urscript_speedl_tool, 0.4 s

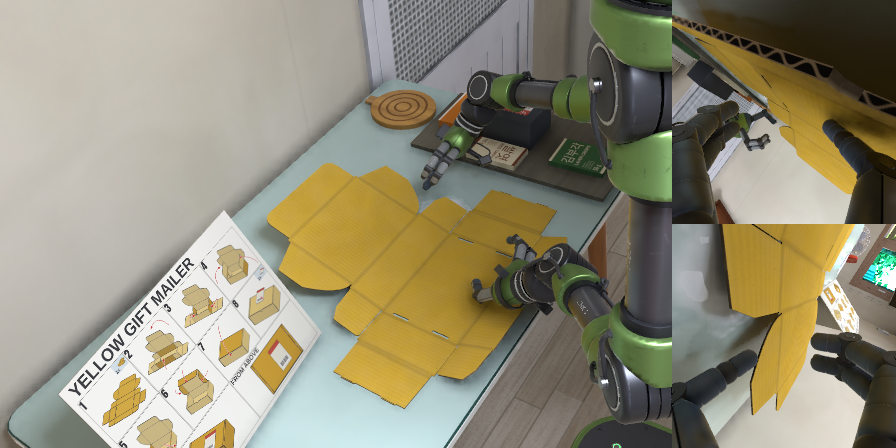R 40 1047 1313, -65 41 -64, 10 -79 -61, 48, tips 0 -33 130, 12 32 132, -12 32 132. L 149 1073 1079, -16 44 88, -77 51 -39, 85, tips 0 49 145, 12 -53 147, -12 -53 147. Base. Camera 1114, -9 65 76, 99 14 0

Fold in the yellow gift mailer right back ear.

speedl(in_tool([-0.003, -0.008, 0.004, -0.02, 0.05, -0.02]), a=5) # right
rq_move(157) # right
set_thumb([0.000, 0.000, 0.000]) # right
set_index([0.000, 0.000, 0.000]) # right
set_middle([0.000, 0.000, 0.000]) # right
speedl(in_tool([-0.002, 0.000, -0.001, -0.01, -0.01, 0.00]), a=5) # left
rq_move(60) # left
set_thumb([0.000, 0.011, 0.001]) # left
set_index([0.000, 0.000, 0.000]) # left
set_middle([0.000, 0.000, 0.000]) # left
set_base([0.000, 0.000, -0.002])
